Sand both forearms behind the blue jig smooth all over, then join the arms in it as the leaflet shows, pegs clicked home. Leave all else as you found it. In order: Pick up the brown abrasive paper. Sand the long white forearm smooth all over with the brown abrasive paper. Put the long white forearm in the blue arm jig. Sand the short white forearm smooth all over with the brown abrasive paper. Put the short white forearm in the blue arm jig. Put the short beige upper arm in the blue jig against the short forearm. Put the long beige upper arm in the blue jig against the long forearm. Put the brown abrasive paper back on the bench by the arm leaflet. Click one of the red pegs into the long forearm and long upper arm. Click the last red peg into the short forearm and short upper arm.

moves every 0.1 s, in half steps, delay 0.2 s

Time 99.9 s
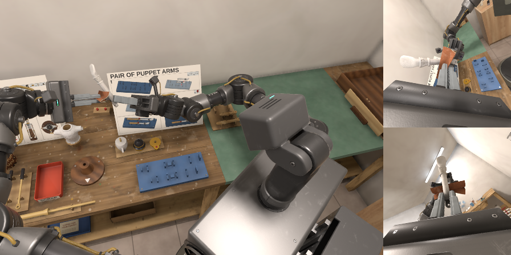C553 R450645386419450469442557558014e561681437 L443642383581533549509575434003e415628283

L504494510506494495500
L499488508503498497500
L495486507497502503500
L495486507492508507500
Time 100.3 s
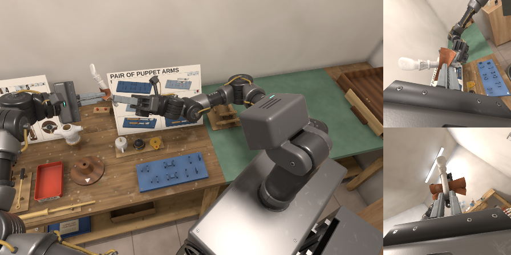C553 R450645386419450469442557558014e561681437 L445642385580527554515577438003e414632282

L494490505486514512500
L497492503482518519500
L498498501477520523500
L502500499477522523500
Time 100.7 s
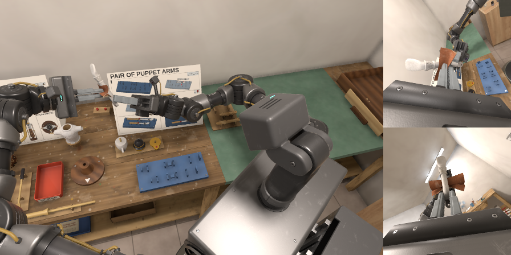C553 R450645386419450469442558558014e561681437 L443640386582535546507574433003e419621289

L502500499485516516500
hold
hold
hold
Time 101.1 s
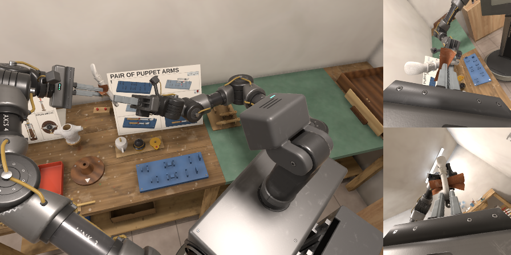C553 R450645386419450469442557558014e561681437 L443639386581549532490565425002e427611299

L502502499
hold
hold
hold
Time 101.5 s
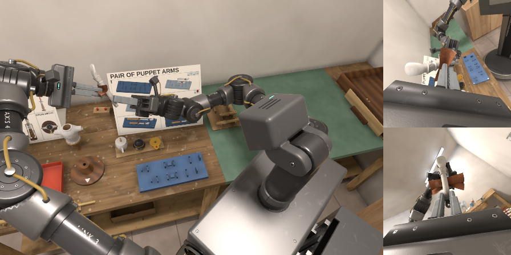C553 R450646386419450469442558558014e561681437 L443639385581549532490565425002e427611299

L497506505
L494508508
L504500499
L521484484
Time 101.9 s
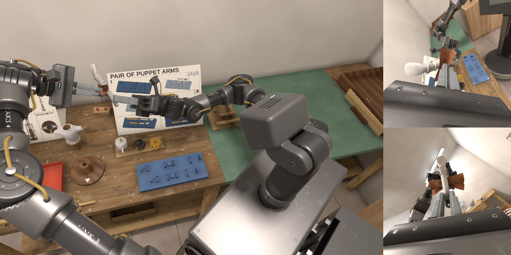C553 R450646386419450469442558558014e561681437 L443640386581550532490565425002e428611300

L510492494
L486514515
L491512514
L515492492
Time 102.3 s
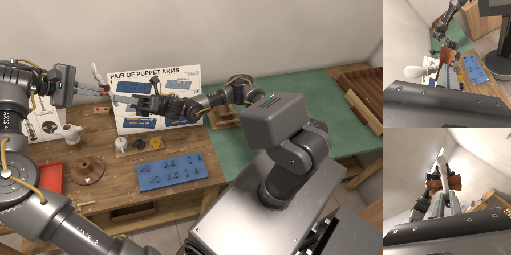C553 R450645385419450469442557558014e561681437 L444639385581550532490565425002e427611299

L512490492
L491510508
L494510508
L515490492
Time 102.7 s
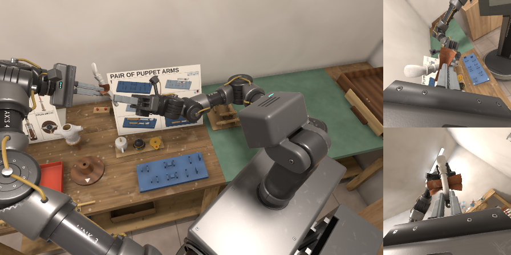C553 R450645386419450469442557558014e561681437 L444639385581550532490565425002e427611299

L512490495
L489512512
L492510507
L515490490
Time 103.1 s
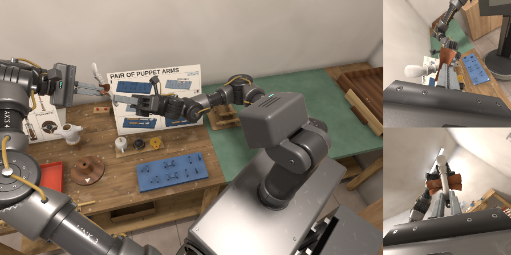C553 R450645386419450469442557558014e561681437 L444639386581550532490565425002e427611300

L510490494
L489512512
L492510509
L515490492
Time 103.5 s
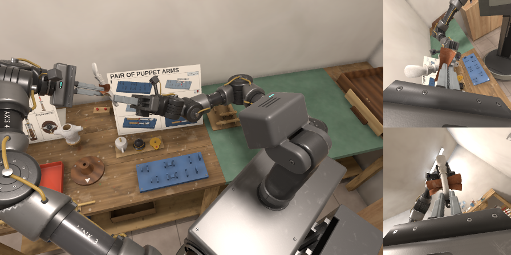C553 R450645386419450469442557558014e561681437 L444639386581550532490565425002e428611300

L512490492
L489512509
L492510509
L515490492
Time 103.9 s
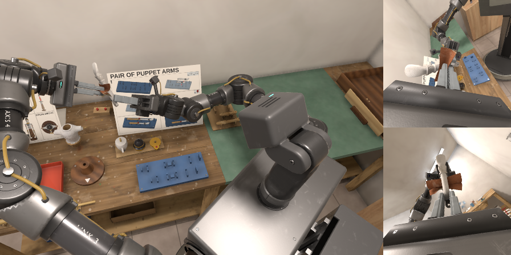C553 R450645386419450469442557558014e561681437 L444639386581550532490565425002e428611300

L513490494
L491510511
L492510507
L513490491
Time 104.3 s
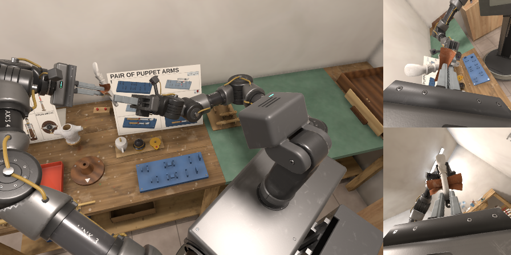C553 R450645386419450469442557558014e561681437 L444639386581550532490565425002e428611300

L513490494
L489512512
L492510509
L515492492
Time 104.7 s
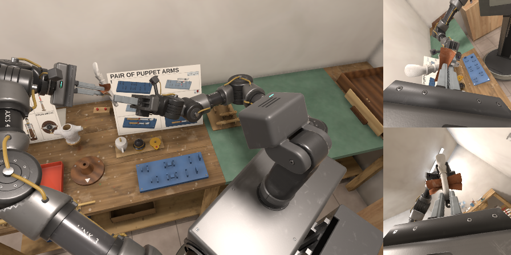C553 R450645386419450469442557558014e561681437 L444639386581550532490565425002e428611300

L513490494
L489512509
L492510509
L515490492
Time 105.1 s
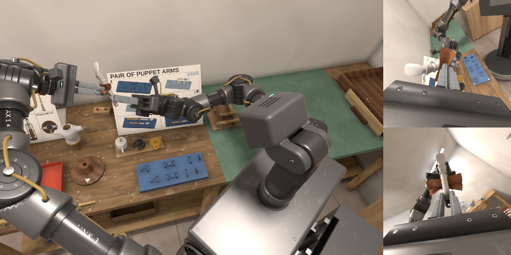C553 R450645386419450469442557558014e561681437 L444639386581550532490565425002e428611300

L512490495
L489510509
L492510507
L515490492
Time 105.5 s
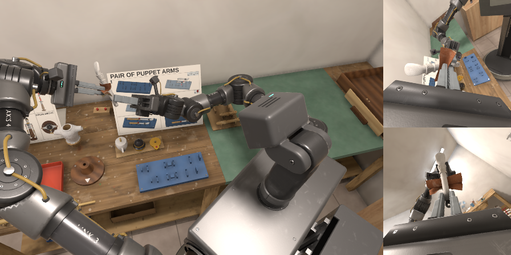C553 R450645386419450469442557558014e561681437 L444639386581550532490565425002e428611300

L512490495
L491510511
L494510508
L513492491
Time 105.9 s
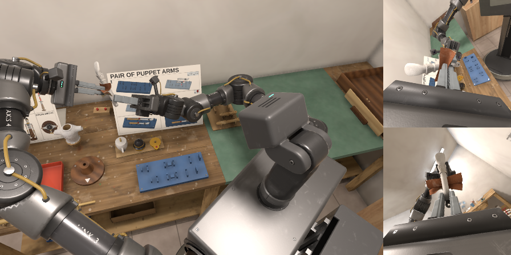C553 R450645386419450469442557558014e561681437 L444639386581550532490565425002e428611300

L512492495
L491510511
L492510509
L513490491
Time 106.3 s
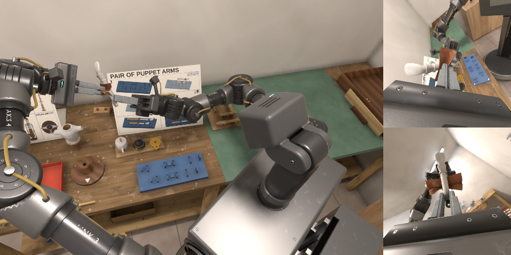C553 R450645386419450469442557558014e561681437 L445639386581550532490565425002e428611300

L512492495
L489512512
L486516515
L501504504
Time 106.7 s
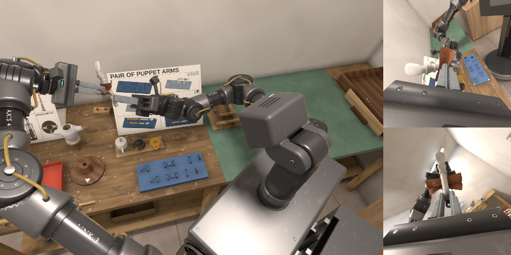C553 R450645386419450469442557558014e561681437 L445639386581550532490565425002e428611301

L512492495
L509492492
hold
hold
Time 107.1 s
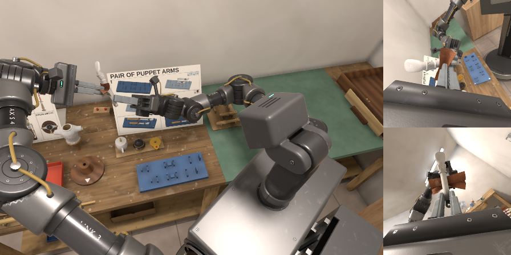C553 R450646386419450469442558558014e561681437 L444639387581550531489565425003e428611300

hold
hold
hold
hold
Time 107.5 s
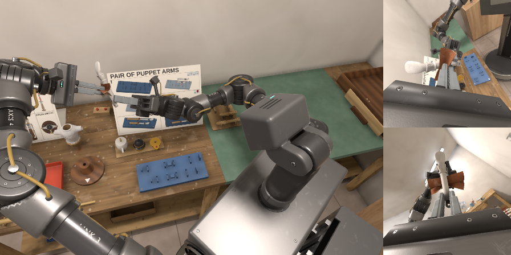C553 R450646386419450469442558558014e561681437 L444639387581550532490565425003e428611300

hold
hold
hold
L495504494498498501500
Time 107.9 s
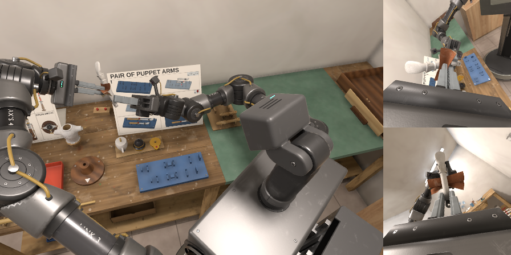C553 R450645386419450469442558558014e561681437 L444639387581550532489565425003e428611300

L491508487500496500500
L489510481506490492500
L491512481514486485500
L492508485512488489500
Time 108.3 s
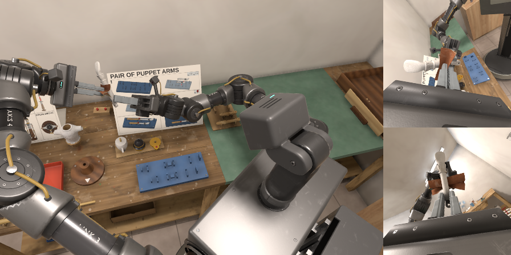C553 R450645386419450469442557558014e561681437 L444640386580550533491565425003e425612296

hold
L500496500502500499500
hold
hold
